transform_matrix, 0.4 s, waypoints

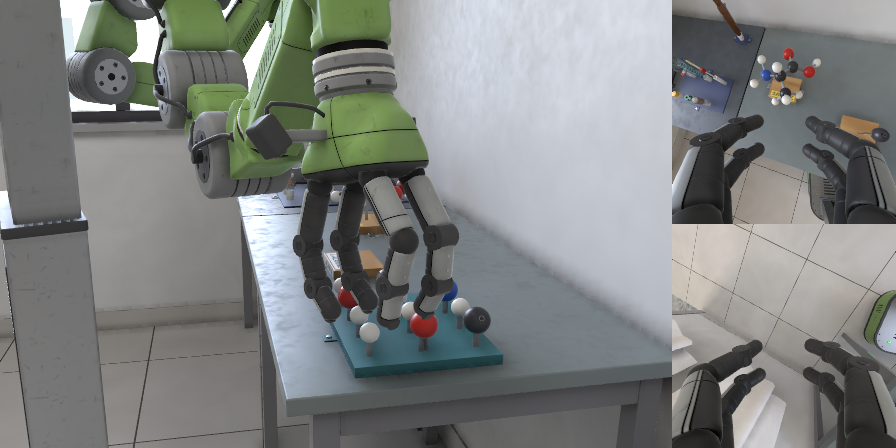R 66 -727 266, -2 -25 -97, -20 95 -24, 46, tips 18 -31 147, 18 31 146, -18 30 146, -18 -30 146. L 504 310 355, 44 12 -89, -4 -99 -15, 46, tips 18 31 147, 18 -31 147, -18 -31 147, -18 31 147. Base. Camera -170 -1113 444, 45 86 -26, 89 -46 0
right matrix: -0.980 -0.198 -0.018 0.066 -0.188 0.951 -0.245 -0.727 0.065 -0.237 -0.969 0.266; gripper: 0.046; thumb: 0.018 -0.031 0.147; index: 0.018 0.031 0.146; middle: -0.018 0.030 0.146; ring: -0.018 -0.030 0.146
left matrix: 0.897 -0.036 0.440 0.504 -0.098 -0.988 0.120 0.310 0.430 -0.151 -0.890 0.355; gripper: 0.046; thumb: 0.018 0.031 0.147; index: 0.018 -0.031 0.147; middle: -0.018 -0.031 0.147; ring: -0.018 0.031 0.147
base: 0.000 0.000 0.000

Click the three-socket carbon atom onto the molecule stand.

right matrix: -0.980 -0.197 -0.010 0.065 -0.188 0.951 -0.245 -0.728 0.058 -0.238 -0.969 0.266; index: 0.018 0.032 0.147; middle: -0.018 0.031 0.146; ring: -0.018 -0.031 0.146
left matrix: 0.897 -0.035 0.441 0.503 -0.099 -0.988 0.121 0.309 0.431 -0.152 -0.889 0.356
base: 0.034 0.023 0.170
